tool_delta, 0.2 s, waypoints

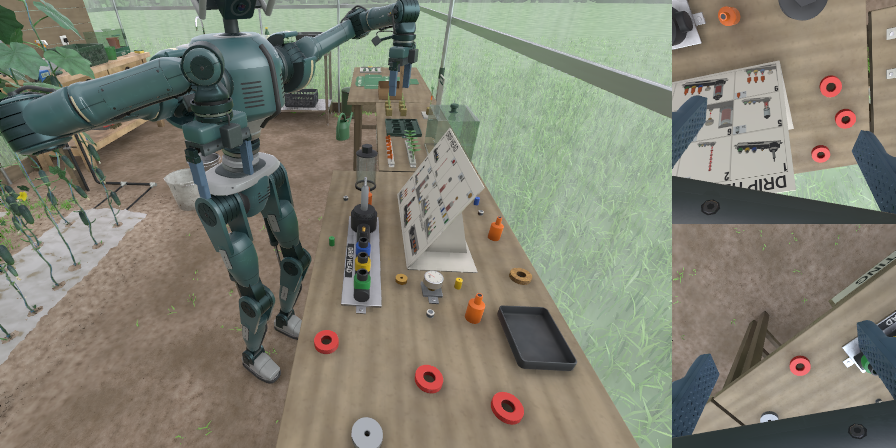R -216 305 608, -1 100 1, 52 0 85, 105. L 201 262 1160, 0 100 0, 49 0 87, 110. Base. Camera 648, -1 56 83, 100 1 0

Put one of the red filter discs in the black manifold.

R472497536500506519471 L499500500 B500500500
